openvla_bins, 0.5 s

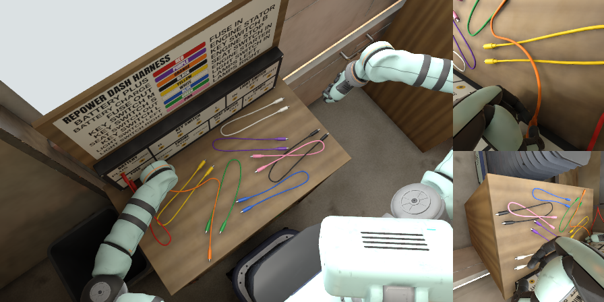R 296 -186 1013, -9 -37 92, -54 80 27, 11, tips 14 23 90, 15 56 91, 5 37 62. L -219 70 1070, -70 8 71, -68 25 -69, 3, tips 15 -26 91, 16 -45 92, 5 -38 52. Base. Camera 1075, 0 -31 -95

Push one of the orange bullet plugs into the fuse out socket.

128 128 128 128 128 128 33 128 128 128 128 128 128 128 128 128 124 124 128 128 128 128 0 128 128 128 128 128 128 128 128 128 128 128 128
